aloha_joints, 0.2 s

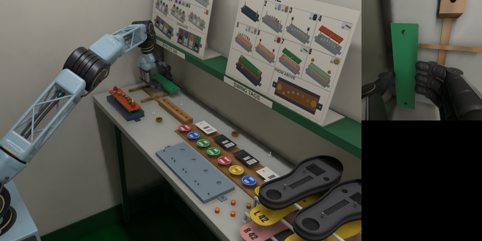R joints -10 55 39 48 -39 77 -137, 906 370 35, 20 -1 -98, -98 5 -20, 48, tips 0 -77 175, 30 -5 163, 0 -6 163, -30 -6 163. Torso joints 257. Base. Camera 68 -1015 783, 50 70 -51, 81 -58 -1
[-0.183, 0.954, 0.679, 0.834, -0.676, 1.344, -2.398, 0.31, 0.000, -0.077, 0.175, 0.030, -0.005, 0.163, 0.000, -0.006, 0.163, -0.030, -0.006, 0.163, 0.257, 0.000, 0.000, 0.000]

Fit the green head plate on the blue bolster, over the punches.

[-0.129, 0.842, 0.695, 1.037, -0.651, 1.280, -2.334, 0.22, 0.000, -0.057, 0.178, 0.030, -0.014, 0.157, 0.000, -0.015, 0.156, -0.030, -0.014, 0.157, 0.258, 0.000, 0.000, 0.000]
